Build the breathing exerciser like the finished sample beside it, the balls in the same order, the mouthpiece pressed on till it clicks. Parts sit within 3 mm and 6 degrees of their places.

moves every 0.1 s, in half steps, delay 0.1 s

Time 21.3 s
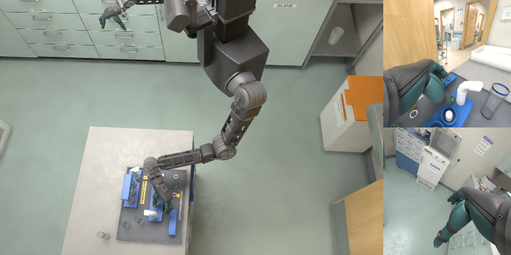C565 R384807543494600496401495514096t515488623i521606624m504606625r487607622e479801587 L451871316479580444418516555041t515481624i524425625m506425625r490460566e526837382

L614496496
L615496494e614506498
L613496493e612498497
L609496492e606492502
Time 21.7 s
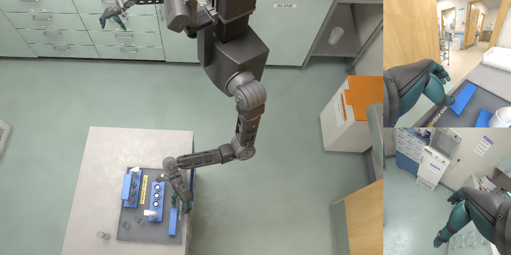C565 R384807543494600496401495514096t515488623i521606624m504606625r487607622e479801587 L474870316478580445418516555041t515481624i524425625m506425625r490460566e548840383

L587498496e582490505
L559498498
L530498499
L511500499
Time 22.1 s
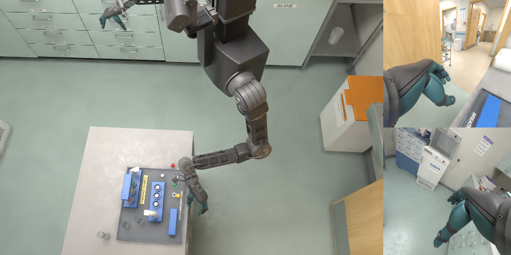C565 R384808543494600496401495514096t515488623i521606624m504606625r487607622e479801587 L491869315478580445418516555041t515481624i524425625m506425625r490460566e566838384

hold
hold
hold
B500500504
B500500512
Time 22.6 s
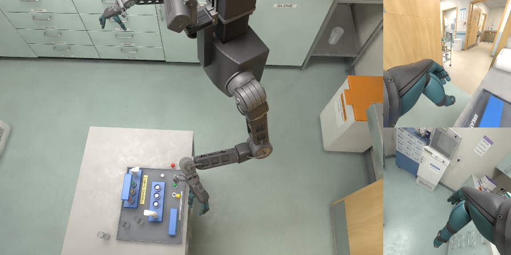C565 R384808543494600496401495514096t515488623i521606624m504606625r487607622e479801587 L491869315479580444418516555041t515481624i524425625m506425625r490460566e567838384

B500500522
B500500532
B500500540
B500500548
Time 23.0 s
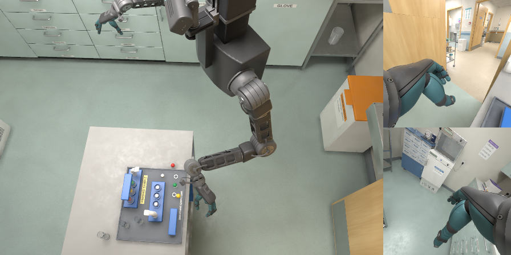C565 R380808535495600496400495508096t515488623i521606624m504606625r487607622e472801584 L500869314482580443415516550041t515481624i524425625m506425625r490460566e572838386

B500500556
B500500563
B500500569
B500500574
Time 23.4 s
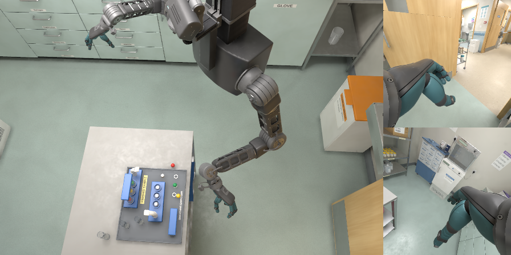C565 R371808511495600495400495493096t515488623i521606624m504606625r487607622e454801574 L524869311491580441408516537041t515481624i524425625m506425625r490460566e584838394

B500500578
B500500581
B500500584
B500500586
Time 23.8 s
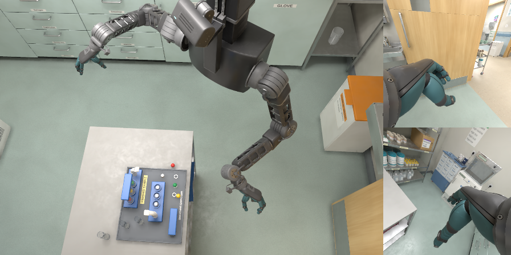C565 R364808470497600494405495468096t515488623i521606624m504606625r487607622e432801556 L563869316506580441402516512041t515481624i524425625m506425625r490460566e598838409

B500500586
B500500585
B500500583
B500500580
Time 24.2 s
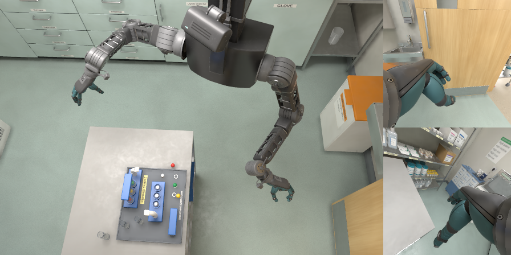C565 R368808430498600494416495446096t515488623i521606624m504606625r487607622e413801530 L599869330520580444402516488041t515481624i524425625m506425625r490460566e610838429

B500500576
B500500572
B500500567
B500500560
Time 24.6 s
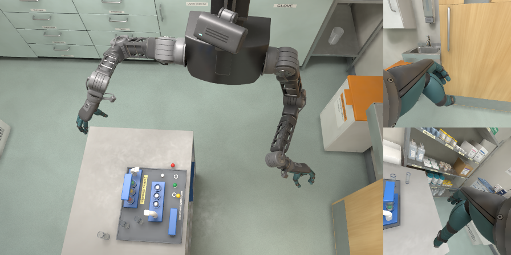C565 R378808401500600494428495430096t515488623i521606624m504606625r487607622e401801503 L624869346531580449406516469041t515481624i524425625m506425625r490460566e617838448

B500500552
B500500545
B500500537
B500500528
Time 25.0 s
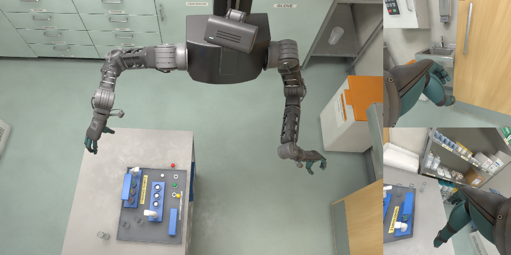C565 R391808378501600494440495420096t515488623i521606624m504606625r487607622e397801483 L642869363538580454412516455041t515481624i524425625m506425625r490460566e618838463

B500500518
B500500509
hold
hold
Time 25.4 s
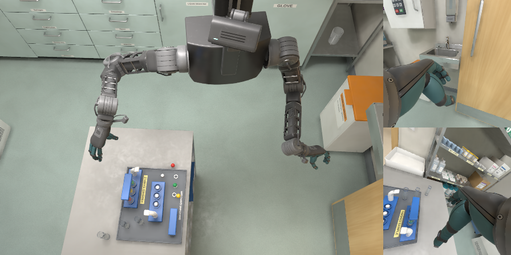C565 R396808370501600493445495417096t515488623i521606624m504606625r487607622e397801475 L648869371541580457415516449041t515481624i524425625m506425625r490460566e618838468

hold
hold
Ri501500500r500487501
Ri502500500m501500500r500460494
Ri502500500m502500500r502440468
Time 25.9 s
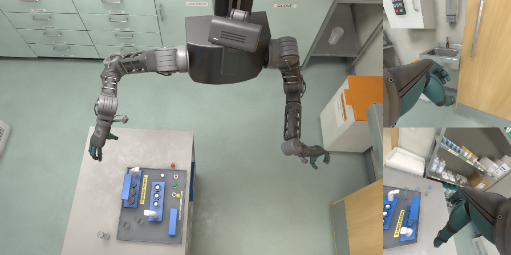C565 R396808370501600493445495417096t515488623i521606624m504606625r487603622e397801475 L648869370541580457415516449041t515481624i524425625m506425625r490460566e618838468

Rm502500500r503451451
Rr503478454
hold
hold
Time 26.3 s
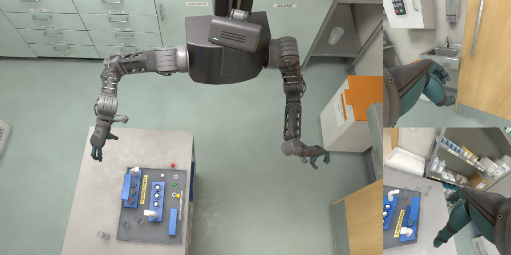C565 R396808370501600493445495417096t515488623i523606624m506606625r490540575e397801475 L648869370541580457415516449041t515481624i524425625m506425625r490460566e618838468

R499510483497500495500t500502501i500497501m500498500
R497522461495500490500t500512501i500485501m500488500
R495536436488502484500t500511501m500488500
R492546418486502479500t500513501i501489500m500488500
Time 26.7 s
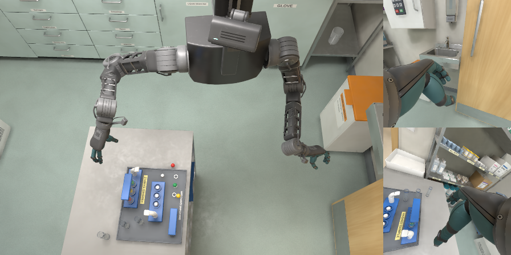C565 R396809368503600492445495417096t515489624i523603625m506605625r490540566e396801473 L648869370541580457415516449041t515481624i524425625m506425625r490460566e618838468

R491550407484502476500t500512500i501490500m500488500e486496458
R493550403484502476500t500512500i500489500m500488500e485492453
R493552403484502478500t500506500i500501500m500493500e486492450
R493552403484502478500t500513499i499495499m500494499r500500499
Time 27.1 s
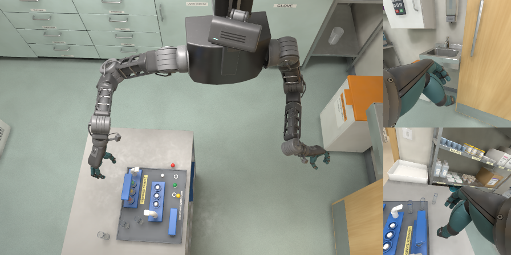C565 R395819348520596482443497418060t515508625i524583626m506585625r490540566e394800464 L648869370541580457415516449041t515481624i524425625m506425625r490460566e618838468

R493556403482502476500t500503500i500497500m500496500r499500500
R492558405482502476500t500501500
R495566410482504476500
R495570415482504476500r501500500
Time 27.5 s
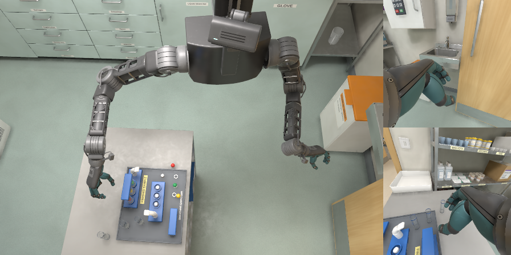C565 R395829330534590473442497419049t515516624i523580625m506580625r490540566e392800452 L648869370541580457415516449041t515481624i524425625m506425625r490460566e618838468

R499580422481502473500r501500500
R503588430481502473500
R512596443482504476500
R514594454484504478500
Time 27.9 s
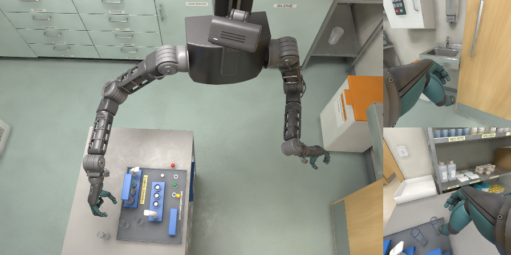C565 R395846311551577461440499420050t515514625i524580626m506579625r490540566e398808439 L648869370541580457415516449041t515481624i524425625m506425625r490460566e618838468

R513580471486502483500
R512556483489502488500
R506530494
R503510499499500497500
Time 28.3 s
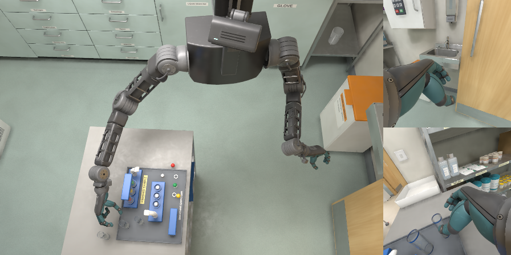C565 R398862304560565454439500420050t515514625i524580626m506579625r490540566e409818432 L648869370541580457415516449041t515481624i524425625m506425625r490460566e618838468

hold
hold
R500500500
hold
R501502498t500505500i500495500m500495500
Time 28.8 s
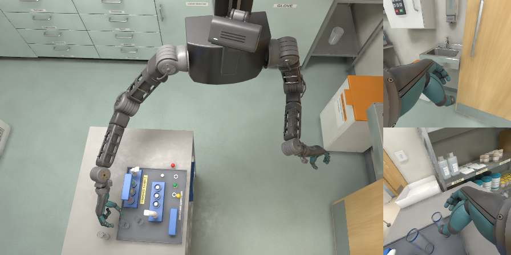C565 R398863304561564454439500420050t515514625i524580626m506579625r490540566e410819431 L648869370541580457415516449041t515481624i524425625m506425625r490460566e618838468

R508512494t500504500i500498500m500498500
R518526489t500504500i500496500m500497500
R527536481t500503499i500497499m500498499
R529540480t500504500i500494500m500495500
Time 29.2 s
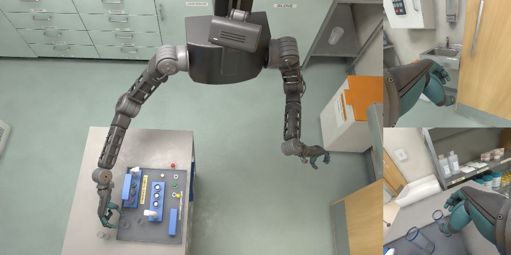C565 R401867302561564454439500420042t515518625i524576626m506576625r490540566e411820430 L648869370541580457415516449041t515481624i524425625m506425625r490460566e618838468

R521528486t500504500i500495500m500495500
R509514492t500504500i500495500m500496500
Rt500504500i500494500m500495500
Rt500504500i500495500m500495500
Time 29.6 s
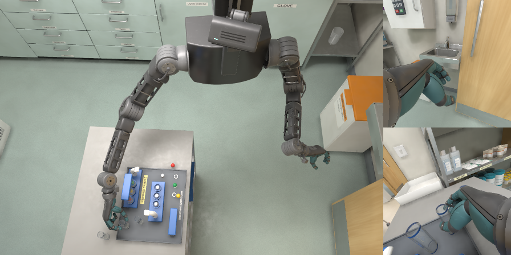C565 R404872299561564454439500420031t515523624i524569625m506570625r490540566e416822426 L648869370541580457415516449041t515481624i524425625m506425625r490460566e618838468

Rt500504500i500495500m500496500
R499502502t500499500i500499500m500495500
Rt500503499i500498499m500499499
Rt500509498i499496499m500498499r500500498
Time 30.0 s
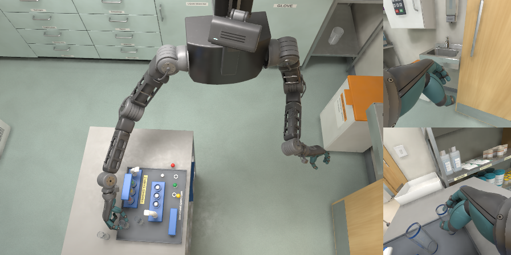C565 R404872299561564453439500420027t515523625i524565626m506565626r490540566e416822426 L648869370541580457415516449041t515481624i524425625m506425625r490460566e618838468

Rt501514497i499495498m500497498r500500497
Rr500500497
Ri499494499m500495499r500500497
R503500499t500511498r500500497
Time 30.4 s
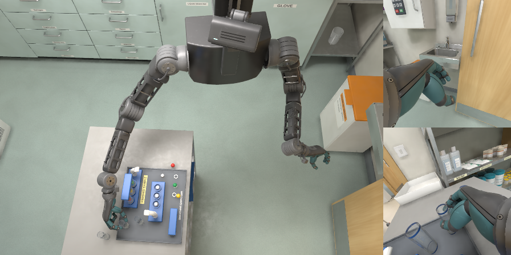C565 R404872299561564454439500420024t516526624i524565625m506566625r490540563e416822426 L648869370541580457415516449041t515481624i524425625m506425625r490460566e618838468

Rr500500497
hold
Rm500495498r500501497
hold
hold
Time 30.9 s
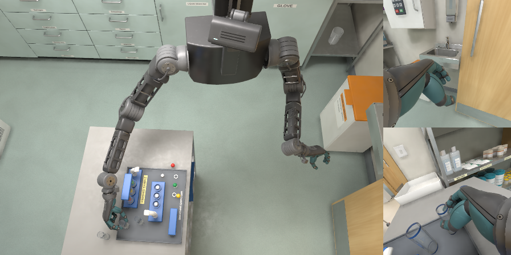C565 R405872299561564453439500420024t515526624i524565626m506566625r490541558e416822426 L648869370541580457415516449041t515481624i524425625m506425625r490460566e618838468

R500502500t501511497r500501498
hold
hold
Rr499501499
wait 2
R502484501
R501464503
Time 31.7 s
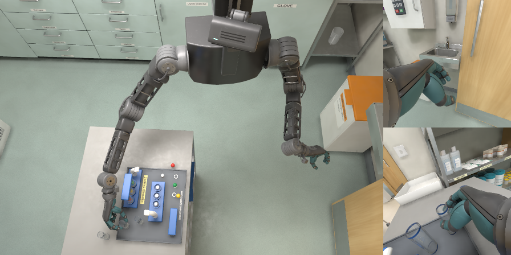C565 R405872299561564454439500420024t515526624i524565626m506566625r489543555e416822425 L648869370541580457415516449041t515481624i524425625m506425625r490460566e618838468

R500436506499504502500
R503416511500508500500
R512406523500510500500
R521408534502510501500
